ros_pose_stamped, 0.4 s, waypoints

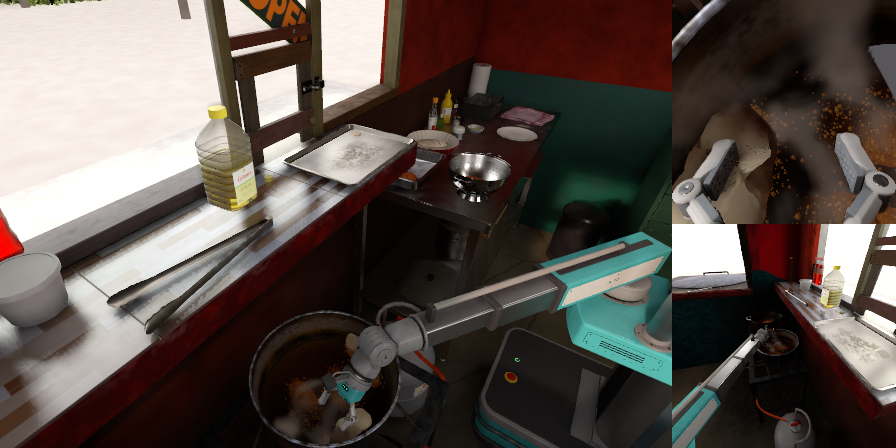R 536 803 784, 19 63 -76, 96 -28 1, 69. Camera 271 1164 1628, 47 -67 -57, -82 -57 0
pose: {position: {x: 0.5358, y: 0.8034, z: 0.7836}, orientation: {x: -0.749, y: -0.563, z: -0.281, w: 0.207}}
gripper: {position: 0.0694}

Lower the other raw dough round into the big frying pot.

pose: {position: {x: 0.5452, y: 0.8014, z: 0.7587}, orientation: {x: -0.777, y: -0.582, z: -0.190, w: 0.144}}
gripper: {position: 0.0691}
